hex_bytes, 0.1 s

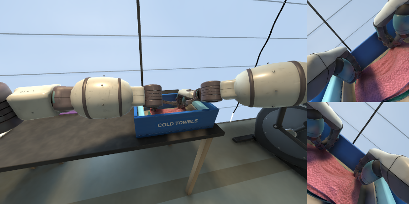R 179 344 577, -6 94 34, -32 -33 89, 0, tips 21 57 150, 32 66 153, 6 68 153. L 3 344 550, -6 94 34, -1 34 -94, 0, tips 22 -51 152, 29 -72 155, 6 -70 153. Base. Head -11 29. Camera 405, 0 48 88, 100 0 0

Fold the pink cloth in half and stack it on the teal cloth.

7FD7F97F4800800800FFF7ED75F83A8068618277FF8338148058067F4800800800FFF7EE8A783A80479A82D7FF7CC81A800800800800800
